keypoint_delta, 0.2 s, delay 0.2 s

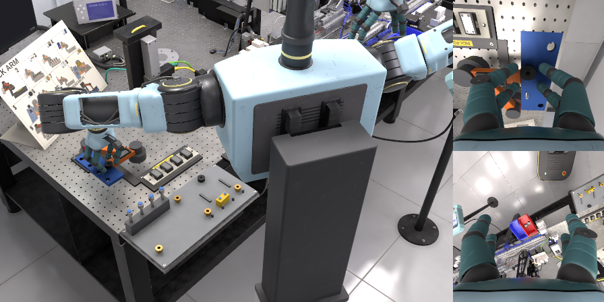R 396 683 1221, 0 100 0, -95 0 -30, 112, tips 19 -66 131, 19 66 131, -19 66 131, -19 -66 131. L -371 1065 1145, 0 100 -1, -66 0 -75, 30, tips 19 23 131, 19 -23 131, -19 -23 131, -19 23 131. Base. Camera 1180, 0 67 75, 100 0 0

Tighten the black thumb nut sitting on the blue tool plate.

R500500500500500500500500500 L492501500525499516478499484t500492499i500508499m500510499r500491499 B500500500
